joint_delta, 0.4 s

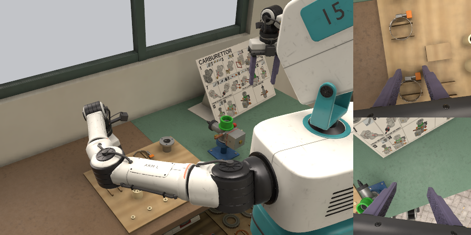R joints 107 15 -100 38 -76 100 -141, 622 -211 249, 0 0 -100, -28 -96 0, 74. L joints 74 48 -74 55 -89 82 -70, 580 390 33, 5 -21 -98, -97 -26 0, 50. Torso joints 388. Base. Camera -437 557 914, 78 -30 -55, -36 -93 1

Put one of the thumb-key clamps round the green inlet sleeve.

L499499500500500499501460 B500500500
